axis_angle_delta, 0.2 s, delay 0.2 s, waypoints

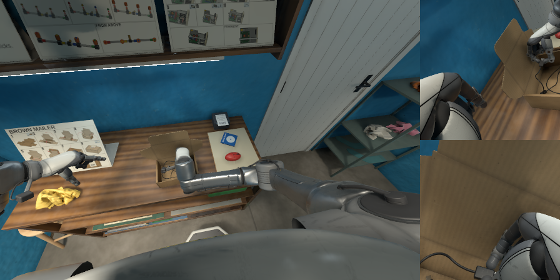R 546 93 926, 19 21 -96, 98 -10 18, 3, tips 18 38 122, 19 64 124, 7 49 68, -11 46 61. L 458 426 1092, 11 -9 -99, -76 64 -14, 73, tips 9 10 133, 16 -112 134, 6 -47 80, -11 -43 71. Base. Head -10 52. Camera 128 -9 1622, 60 -11 -79, -17 -99 0

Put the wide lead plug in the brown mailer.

right position: -0.2 -0.3 -3.0; rotation: -0.04 -0.10 -0.99 4.0; gripper: 0.0; thumb: 0.2 0.5 -0.2; index: 0.1 -0.4 -0.2; middle: 0.0 -0.1 0.0; ring: 0.0 0.1 -0.1
left position: 0.1 -0.1 0.0; rotation: 0.85 -0.46 0.27 0.3; gripper: 7.2; thumb: 0.1 0.0 0.0; index: 0.0 0.0 0.0; middle: 0.0 0.0 0.0; ring: 0.0 0.0 0.0
base: 0.0 0.0 0.0
